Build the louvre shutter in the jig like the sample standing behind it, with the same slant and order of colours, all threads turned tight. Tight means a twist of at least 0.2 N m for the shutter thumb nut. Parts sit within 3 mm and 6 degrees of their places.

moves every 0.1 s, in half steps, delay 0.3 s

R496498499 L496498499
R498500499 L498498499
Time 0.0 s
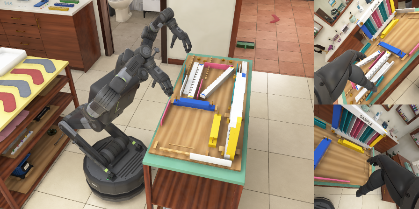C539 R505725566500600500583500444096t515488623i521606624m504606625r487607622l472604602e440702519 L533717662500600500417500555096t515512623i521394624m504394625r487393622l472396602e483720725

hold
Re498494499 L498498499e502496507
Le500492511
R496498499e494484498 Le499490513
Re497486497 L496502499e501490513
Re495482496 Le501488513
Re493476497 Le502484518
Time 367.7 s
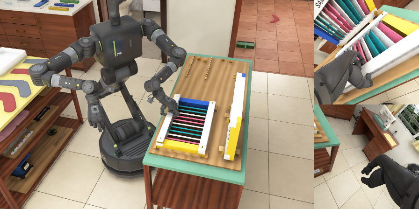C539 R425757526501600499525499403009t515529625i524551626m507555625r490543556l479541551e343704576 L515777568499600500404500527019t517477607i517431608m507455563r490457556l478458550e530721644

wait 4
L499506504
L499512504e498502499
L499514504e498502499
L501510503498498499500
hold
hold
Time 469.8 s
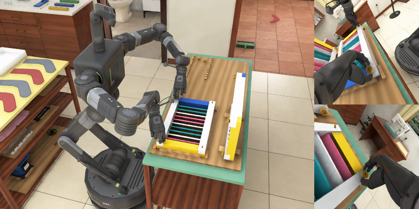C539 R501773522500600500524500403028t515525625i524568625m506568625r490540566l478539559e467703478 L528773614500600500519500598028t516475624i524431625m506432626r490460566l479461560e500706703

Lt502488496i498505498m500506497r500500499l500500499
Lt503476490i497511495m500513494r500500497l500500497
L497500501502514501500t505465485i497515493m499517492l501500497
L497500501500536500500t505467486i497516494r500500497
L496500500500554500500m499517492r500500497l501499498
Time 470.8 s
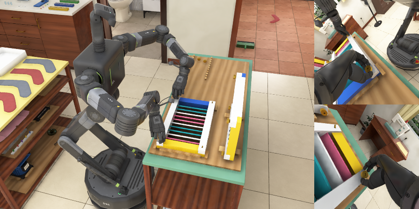C539 R501773522500600500524500403029t515525625i524568625m506568625r490540566l478539559e467703478 L528774615500600499551501586015t520469624i523436626m505440625r490460561l479460555e504708699

Lt493470487m501511495r500499498l500499498
hold
L492498505502502501500
L492500503502504501500t492469486r499499499l500499499
L492500503502520501500
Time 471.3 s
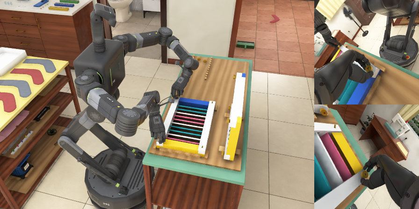C539 R501773522500600500524500403029t515525625i524568625m506568625r490540566l478539559e467703478 L528774614500600499572500569014t521468624i524436626m505442624r490460558l479460552e509709693

L492500503502536501500
L492500503502546501500t492470487r500498499e522498465
L492498505502546501500
L491498507502532501500i497521492m502508495
Lt506474489i497524491m501508496
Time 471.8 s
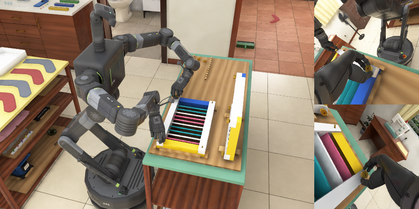C539 R501773522500600500524500403029t515525625i524568625m506568625r490540566l478539559e467703478 L528774614500600499582500558014t520468624i524435626m504443624r490459556l478458551e511709690

L495498513t514479491i498519494m500509495
Rt500502499 Lt513486495i498516495
Lt512490497m499510495
L503500514503496499500t510493498i498511496m500509496r500500501l500500501
L503500514503490499500t507506502i499503498m501500498r500501504l501502502
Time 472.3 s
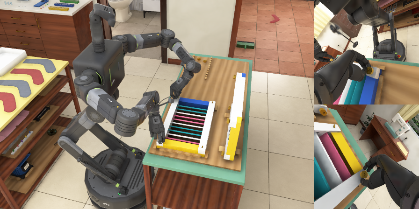C539 R501773522500600500524500403029t515524625i524568625m506568625r490540566l478539559e467703478 L526774613500600499591501542000t505449617i524442625m506446623r490457556l478458551e513709685

Rt500502500 L503500514503472499500t504520506i500493500m501491500r500502508l501502504
L503500514501444498500t504525507i500490500m500488500r500501506l501502507
L503498514501422498500t506530509i500489501r500501503e461490562
L505500515500412500500t508534509i500495501r500500502e456486565
L503506514502412501500t512535508i500499500r500500502l500500502
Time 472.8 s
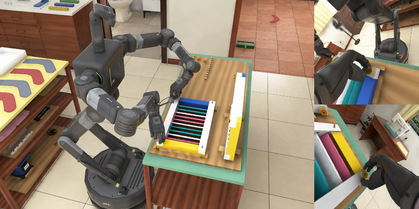C539 R501773522500600500524500403029t515524624i524568625m506568625r490540566l478539559e467703478 L526774613500600500585500553000t504449616i523439625m507439625r490459561l479460554e513709687

L499512513501412503500t514534506r500500502
Rt501502500 L498508506499430502500t517520502
Rt501500500 L498498499498462499500t504495500r500501501
Rt500499500 Lt498486499
Lt494486499
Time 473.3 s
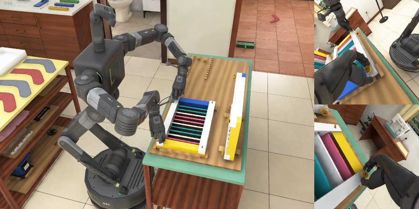C539 R501773523500600500524500403028t515526624i524568625m506568625r490540566l478539559e467704478 L527774615500600500529500596041t515488625i523432625m506431625r490459565l479461560e502707701

Lt497492499
hold
hold
L500496500t500496500i500504500m500505500
L503494499t500491500i500510500m500511500
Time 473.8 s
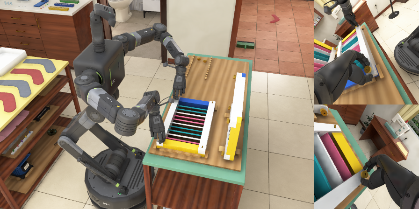C539 R501773522500600500524500403028t515525624i524568625m506568625r490540566l478539559e467703478 L527774615500600500520500598029t515476624i523432625m506431625r490460566l479461560e500706704

L503494499500498500500t500490500i500511500m500511500
Lt500499499i500500499m500500499
Lt501487495i499504497m499504496r500500498l500500498
L499498502500504500500t502475489i498510495m499510493r500500497l501500497
L500496500500524500500t503470487i497515494m499514493r500500497
L499496497500546500500t503473489i497515495r500500497l501499497
